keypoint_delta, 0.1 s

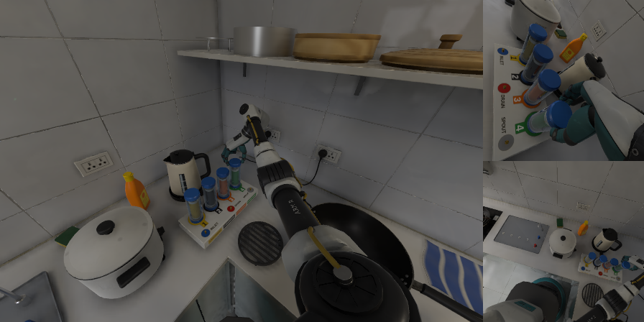R -19 461 641, 0 100 1, -98 1 -20, 53, tips 16 13 125, 24 81 126, 6 81 126, -10 40 66, -21 39 59. Base. Head -45 34. Camera 1465, 1 58 81, 100 -2 0

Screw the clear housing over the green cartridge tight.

R499500499484500501517500499t499513499i499494499m500493498r500500498l500500498 B500500500 E500500
